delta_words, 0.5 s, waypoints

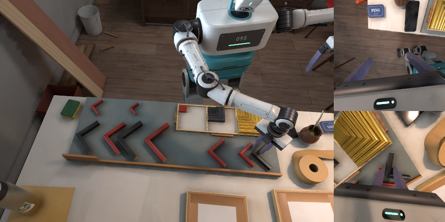R 406 927 381, 0 100 0, 65 0 -76, 30. L 706 764 705, 0 100 0, -99 0 -17, 128. Base. Camera 975, -1 85 53, 100 1 0

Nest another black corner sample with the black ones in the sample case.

R down 4 tipright 1 close 18 L right 0
